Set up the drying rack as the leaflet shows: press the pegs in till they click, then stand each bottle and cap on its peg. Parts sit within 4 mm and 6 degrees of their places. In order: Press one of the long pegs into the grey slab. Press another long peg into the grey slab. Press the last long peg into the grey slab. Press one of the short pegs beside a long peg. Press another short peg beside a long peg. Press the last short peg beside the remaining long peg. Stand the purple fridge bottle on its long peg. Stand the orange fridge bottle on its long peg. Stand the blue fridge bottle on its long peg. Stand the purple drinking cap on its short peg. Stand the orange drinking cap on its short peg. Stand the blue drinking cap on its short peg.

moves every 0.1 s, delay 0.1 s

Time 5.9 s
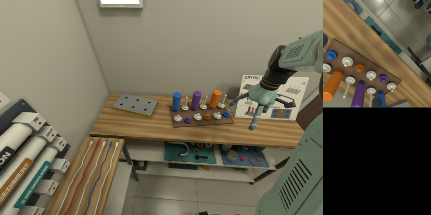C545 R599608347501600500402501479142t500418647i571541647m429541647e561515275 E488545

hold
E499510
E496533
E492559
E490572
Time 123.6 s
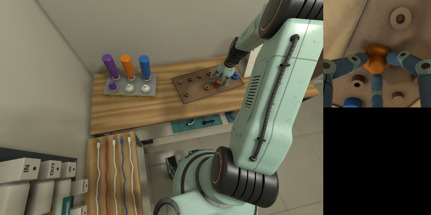C564 R589664373500600500466500594030t500477647i520511647m480511647e568538319 E486564

Rt500505500i495497499m505497499
Rt500505500i495497500m505497500
Rt500505500i495497500m505497500
Rt500503499i496498498m504498498
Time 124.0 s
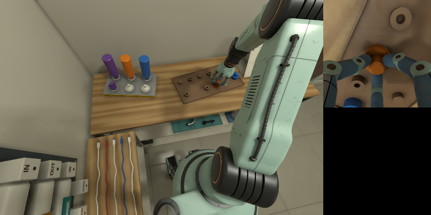C564 R589664373500600500466500594019t500482647i515509647m485509647e568538319 E486564

R500499500t500508495i489494493m512493493
R497493499t500514492i482490488m519489488
R492486498t500516492i480489487m520488487
R478485496i481490488
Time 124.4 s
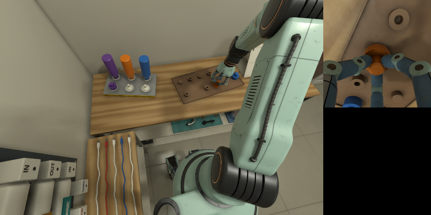C564 R588662373500600500466500594016t500483646i514507646m486508647e567537318 E486564

R463488493t500514493
R454490491
R450492491499501500500
R449492491499503501500
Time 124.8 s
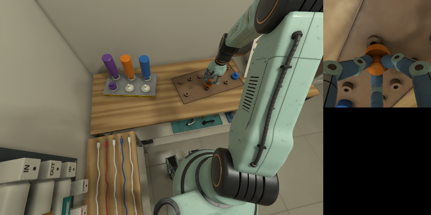C564 R572657370501600500467500594016t500484646i514507646m486508646e560531314 E486564

R449492490500504501500
R450493490500504500500
R450493491500505500500
R450493491499505501500
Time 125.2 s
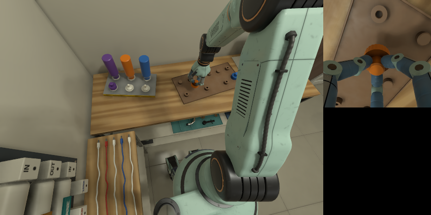C564 R549654366501600500472500596016t500484646i514507646m486508646e549526310 E486564

R449492492499505501500i481491489m520488487
R449492494500504501500
R449493495500504501500
R449493496500505500500
